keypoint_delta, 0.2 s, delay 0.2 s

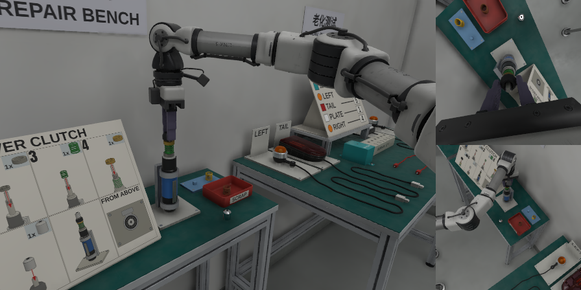R -112 224 713, 0 100 1, 39 1 -92, 30. Camera 1204, 1 33 94, 100 -4 0

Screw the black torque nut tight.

R501500499491501508509501493
